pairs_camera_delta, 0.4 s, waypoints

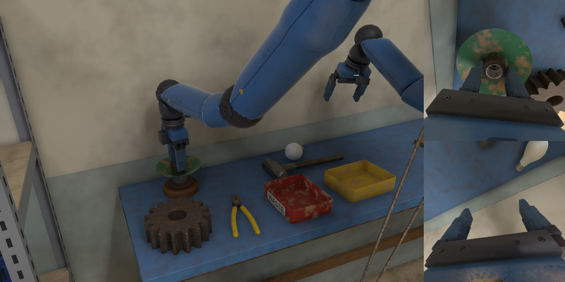R 436 -150 1235, -9 68 73, -99 0 -12, 94. L -103 68 1121, 7 91 40, 46 33 -83, 45. Base. Camera 595, -7 -91 -40

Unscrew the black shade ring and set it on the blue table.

R: position x=-1 y=+0 z=+1 rotation rx=-0.1 ry=+0.0 rz=-0.1 | L: position x=+0 y=+0 z=-1 rotation rx=-3.5 ry=-43.1 rz=-18.9 grip=+10 | base forward=+0 left=+0 turn_left=+0.0
